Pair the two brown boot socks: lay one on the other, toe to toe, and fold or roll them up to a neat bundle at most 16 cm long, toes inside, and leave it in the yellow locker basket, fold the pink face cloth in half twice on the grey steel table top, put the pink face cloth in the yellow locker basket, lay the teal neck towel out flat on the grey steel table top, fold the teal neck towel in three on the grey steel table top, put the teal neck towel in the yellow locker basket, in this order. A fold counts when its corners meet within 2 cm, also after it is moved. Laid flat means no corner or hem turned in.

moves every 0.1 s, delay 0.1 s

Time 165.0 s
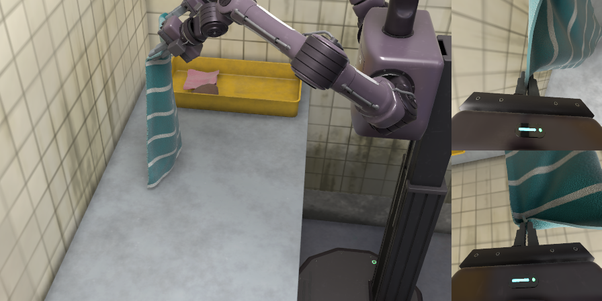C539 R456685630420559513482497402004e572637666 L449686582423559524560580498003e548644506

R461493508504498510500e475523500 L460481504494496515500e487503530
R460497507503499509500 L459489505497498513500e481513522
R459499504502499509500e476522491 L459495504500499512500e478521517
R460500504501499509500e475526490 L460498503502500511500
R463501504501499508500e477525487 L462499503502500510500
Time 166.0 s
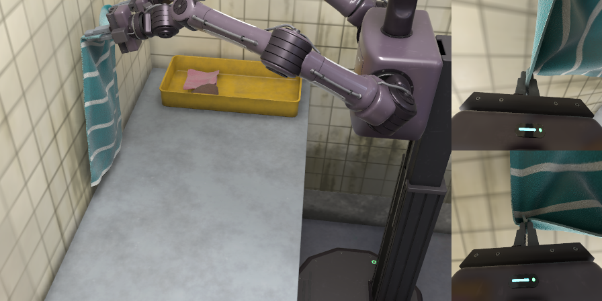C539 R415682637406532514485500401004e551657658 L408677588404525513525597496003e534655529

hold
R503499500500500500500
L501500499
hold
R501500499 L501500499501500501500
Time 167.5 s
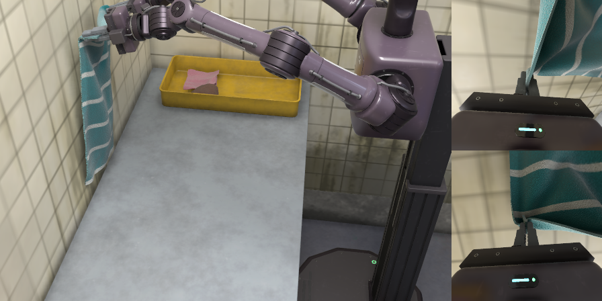C539 R414683637406531514486500401004e551658657 L407677588404524514524597497003e534656529

hold
hold
hold
hold
hold
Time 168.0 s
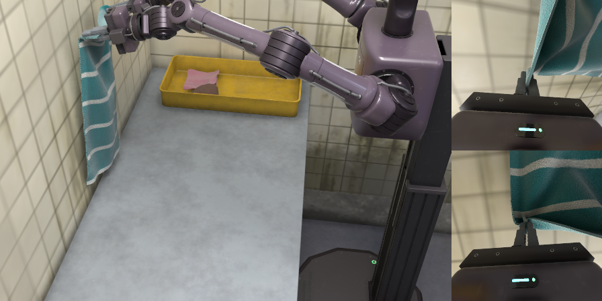C539 R414683637406531514486500401004e551658657 L407677588404524514524597497003e534656529

hold
hold
hold
hold
hold
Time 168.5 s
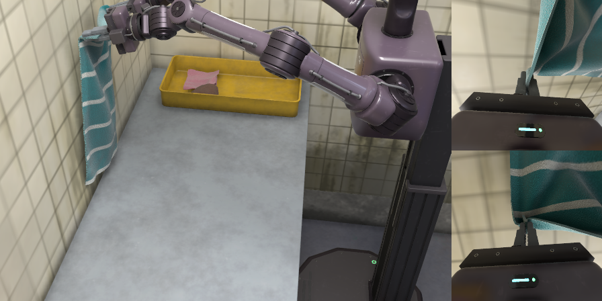C539 R414683637406531514486500401004e551658657 L407677588404524514524597497003e534656529

hold
hold
hold
hold
hold
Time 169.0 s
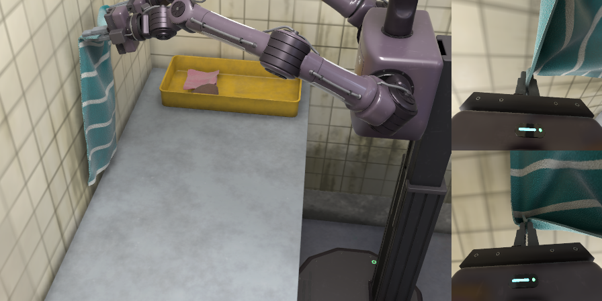C539 R414683637406531514486500401004e551658657 L407677588404524514524597497003e534656529

hold
hold
hold
hold
hold
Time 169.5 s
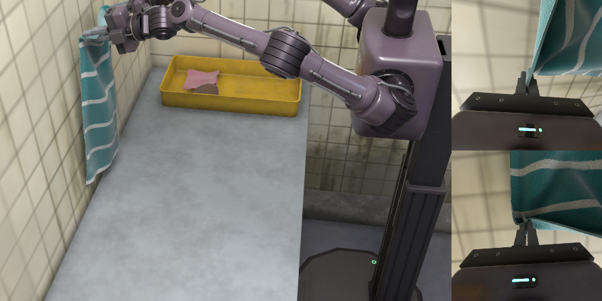C539 R414683637406531514486500401004e551658657 L407677588404524514524597497003e534656529

hold
hold
hold
hold
hold
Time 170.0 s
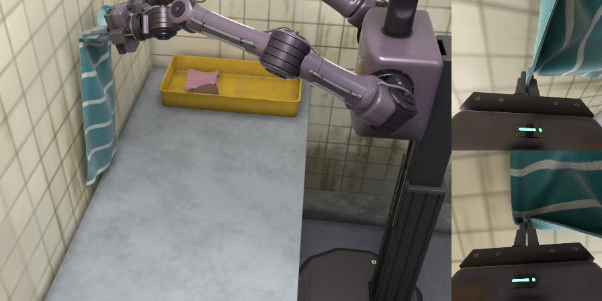C539 R414683637406531514486500401004e551658657 L407677588404524514524597497003e534656529

R508502500500500499500 L508502499500500500500
R516506498500500497500 L516506498499500499500
R528510497500500495500 L528511496499500497500
R539516495499500493500 L538517494500500495500
R547523494499500492500 L546525493500501493500
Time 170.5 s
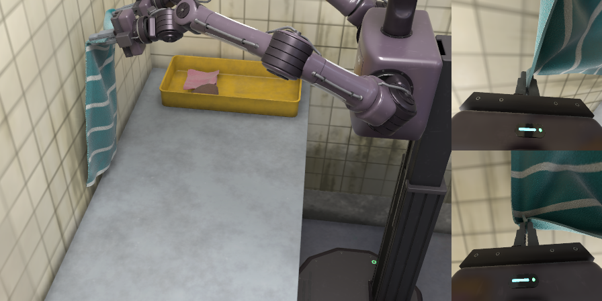C539 R420686636407535514485500401004e553655661 L413680587405527514526596496003e535654524

R550531493499500490500e512493518 L550532493500501493500
R549538494498500488500e509496515 L549539493500502493500
R546542495499500488500e506501513 L547544493500502492500
R545545494499500488500e504504512 L545547493500502492500
R545546495499500488500e502505510 L544548494500503492500
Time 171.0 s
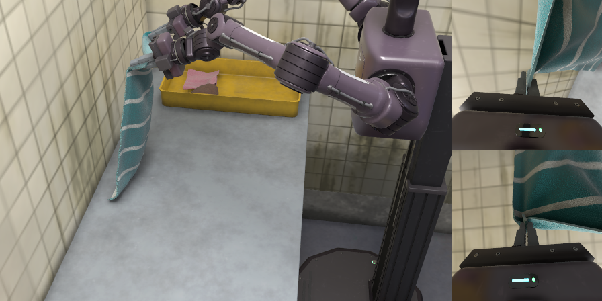C539 R446703632415551513485500401004e561651672 L439699583409539516538592495003e540653508

R545546495499500488500e500507509 L544548494500503492500
R545545495498500488500e499508508 L545547493500503492500
R545545495498500488500e498508506 L545547493501503492500
R545546495499500488500 L544547494501502492500
R544546495499500488500 L544548493500502492500
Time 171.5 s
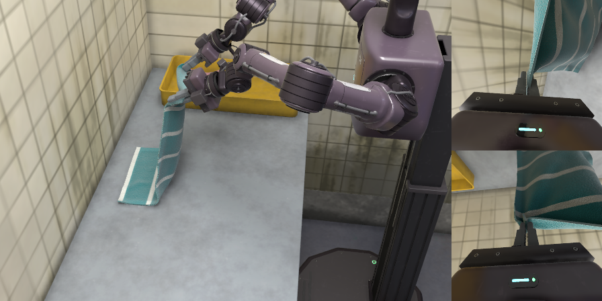C539 R471729629428569510485499401004e562654678 L464725579416551521550586493003e541658497

R544545495499500488500 L544547493500503492500e496524485
R544544495499500488500 L544545494501503492500
R544543495499499488500 L544544494501503492500e497528486
R544542495499499488500 L544543494501502492500e498531486
R544542495499500488500e491514497 L543543494501502492500e500535483
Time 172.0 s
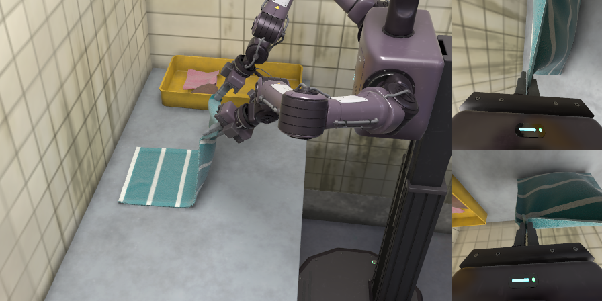C539 R495754625445583508486500401004e559661680 L487751575426562525562578491003e540670490

R543542496499500488500e489516496 L543542494500502492500e503538483
R543542495499500488500e489519496 L543542494501502492500e506536482
R543543495499500488500e488521496 L543542494501502491500e511538482
R543542496499500489500e488523495 L543542494501502491500e517541479
R543542496499500489500e489525495 L543542494501502492500e521539479
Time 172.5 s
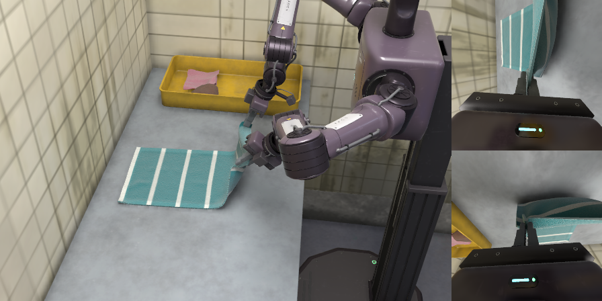C539 R518777622466594505485500401004e554670679 L511775572437572528573568490003e542690481

R542541496499499489500e489527494 L542541494501502493500e523537481
R539538497499499489500e491526494 L538537494501502493500e523532485
R535534497499500490500e493526495 L534534494501502493500e521528490
R530530498500500491500e496532501 L530529495501502494500e518524493
R525526498500500492500e499531504 L525524496500501495500e515520495
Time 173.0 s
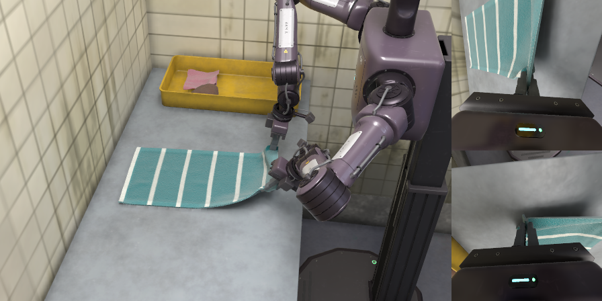C539 R540798619485599502485499401004e549684677 L533797569449580531582556488003e553710473

R521521499500500493500 L521520497500500496500e512516497
R517518500500499494500 L518517497500500497500e506511500
R513514500500499495500 L513513497500500497500e502506501
R509510501500500496540 L509509498500500497515
R504505502 L505505499
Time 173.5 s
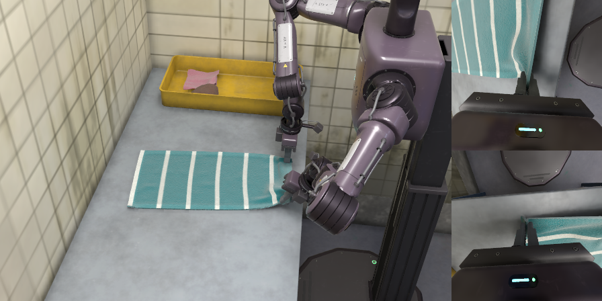C539 R551809617498600500485500401004e548696677 L544807567456584531586550488003e557718472

hold
hold
R500500500
hold
hold
